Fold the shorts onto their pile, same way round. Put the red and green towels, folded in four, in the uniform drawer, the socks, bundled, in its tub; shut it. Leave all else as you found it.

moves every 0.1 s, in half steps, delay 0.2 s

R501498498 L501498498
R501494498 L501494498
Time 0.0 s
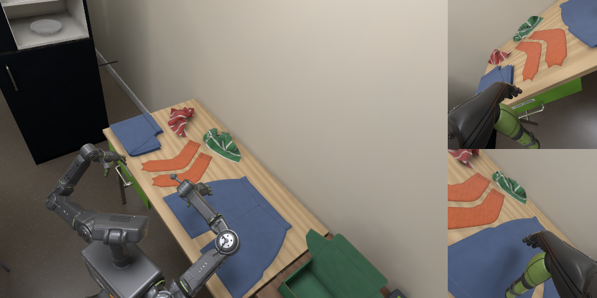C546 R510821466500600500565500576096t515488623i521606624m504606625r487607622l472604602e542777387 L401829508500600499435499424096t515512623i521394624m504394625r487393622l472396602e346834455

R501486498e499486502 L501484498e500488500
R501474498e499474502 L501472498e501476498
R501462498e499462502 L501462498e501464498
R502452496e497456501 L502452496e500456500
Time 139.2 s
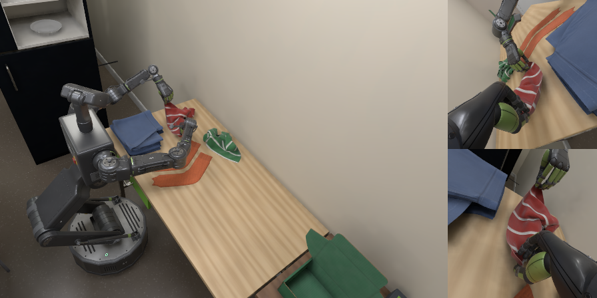C546 R481845600500600501473499596019t515530624i521565625m504564625r487565621l473566610e481790503 L449825652515598509432504573000t516463623i521453624m504456624r488453622l473451610e370808634

R501506494t500505500i500495500m500495500r500496500l500494500
Rt500505500i500495500m500495500r500496500l500494500
Rt500505500i500494500m500495500r500496500l500494499
Rt500505500i500494500m500495500r500496500l500494499
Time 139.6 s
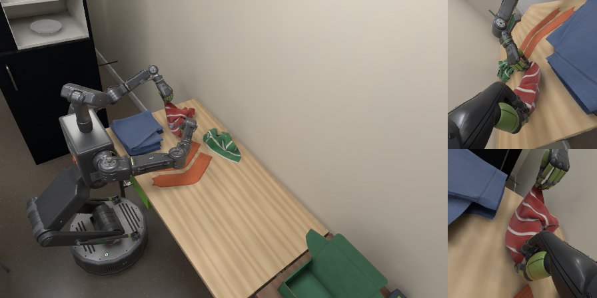C546 R481845600500600501473499596008t515535625i521559626m504558625r487560621l472558610e481790503 L449825652515598509432504573000t516463623i521453624m504456624r488453622l473451610e370808634

Rt500506500i500494500m500495500r500496500l500494500
Rt500507500i500493499m500494500r500496500
Rt500508499i500492498m500494499r500495500
Rt500508497i499494498m500497498r500492500
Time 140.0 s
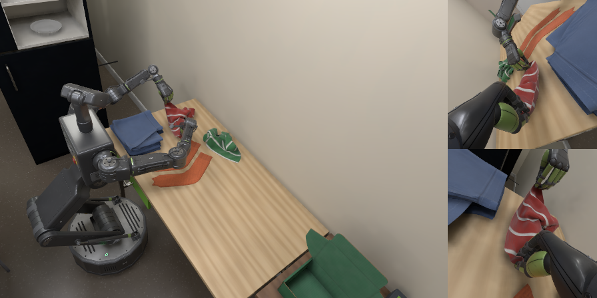C546 R481845600500600501473499596001t515538626i521554627m504554626r487555621l472551609e481790503 L449825652515598509432504573000t516463623i521453624m504456624r488453622l473451610e370808634

Rt501524490i498486494m501493496
Rt504537481i497478490m501490494
R498506495t505542476i497475488m501489494
Rt505541477
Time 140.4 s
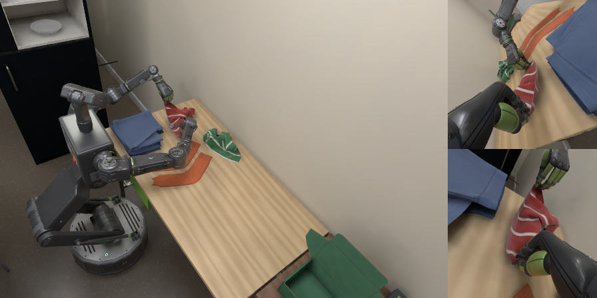C546 R481845600500600501473499596000t515541625i521553626m504550625r487548622l472549610e481790503 L449825652515598509432504573000t516463623i521453624m504456624r488453622l473451610e370808634

Rt505539478
hold
hold
hold
R500504496
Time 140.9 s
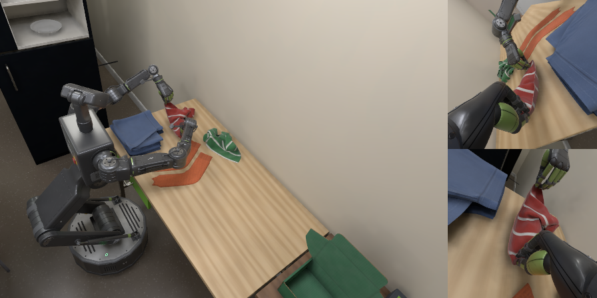C546 R481845600500600501473499596000t515545624i522553626m504550625r487547621l472549610e481790502 L449825652515598509432504573000t516463623i521453624m504456624r488453622l473451610e370808634

hold
hold
R498506495
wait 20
R500492496
R499486493500502500500
R499474493500504500500
